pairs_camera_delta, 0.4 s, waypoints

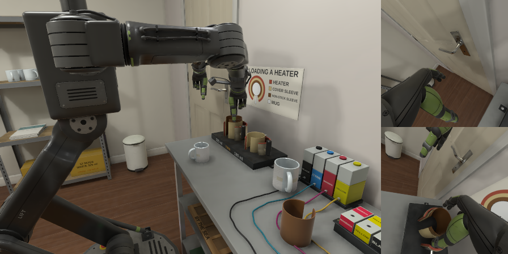R 198 -51 946, 7 95 32, 18 -32 93, 86, tips 15 -4 124, 24 97 125, 6 97 125, -10 41 65, -22 39 59. L 67 -164 1080, 4 94 33, -8 33 -94, 93, tips 15 7 124, 24 -101 125, 6 -101 125, -10 -40 66, -21 -39 59. Base. Camera 394, -5 -94 -32

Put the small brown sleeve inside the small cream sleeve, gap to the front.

R: position x=+2 y=+0 z=-75 rotation rx=-0.5 ry=-7.2 rz=-2.1 grip=-14 thumb thumb_x=+0 thumb_y=+4 thumb_z=+0 index index_x=+0 index_y=-4 index_z=+0 middle middle_x=+0 middle_y=-4 middle_z=+0 ring ring_x=+0 ring_y=+0 ring_z=+1 little little_x=+0 little_y=-1 little_z=+0 | L: position x=+0 y=+0 z=+0 grip=+1 thumb thumb_x=+0 thumb_y=+1 thumb_z=+0 index index_x=+0 index_y=+0 index_z=+0 middle middle_x=+0 middle_y=-1 middle_z=+0 ring ring_x=+0 ring_y=+0 ring_z=+0 little little_x=+1 little_y=+0 little_z=+0 | base forward=+0 left=+0 turn_left=+0.0
